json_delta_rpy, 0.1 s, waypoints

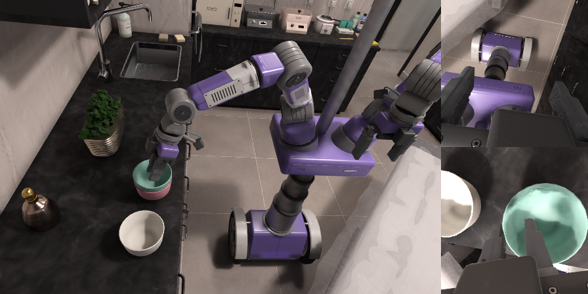R 331 -661 134, 21 -32 -92, -95 -30 -11, 26. L 357 -71 276, 0 0 -100, 0 -100 0, 94. Camera 830 -561 743, -71 11 -70, 5 99 11

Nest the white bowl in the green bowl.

{"right": {"position": {"x": 43.8, "y": 14.4, "z": -5.2}, "rotation": {"roll": 0.1, "pitch": 0.2, "yaw": 0.5}}, "left": {"position": {"x": -0.1, "y": 0.3, "z": 0.2}}}
